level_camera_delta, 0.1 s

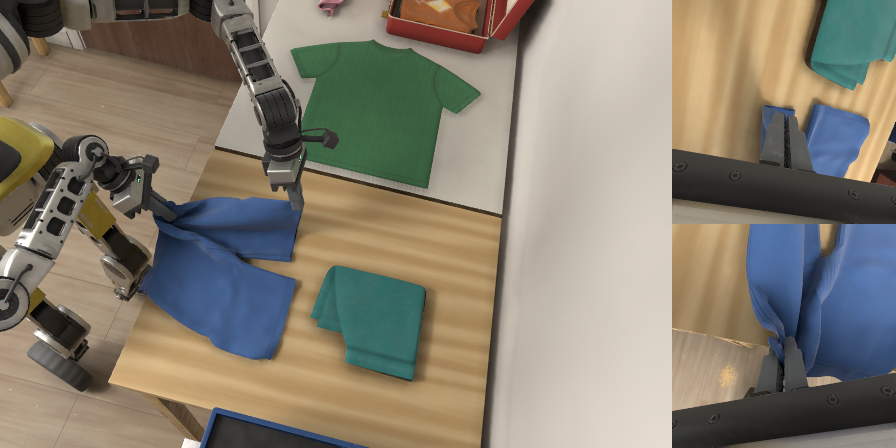R -267 977 574, 56 82 -8, 14 -19 -97, 4. L -5 904 566, 21 93 -30, -16 -27 -95, 3. Base. Camera 1836, 7 86 50, 100 -8 0

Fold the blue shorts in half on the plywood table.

R498501491508515496496 L495493479508501497503 B500500500
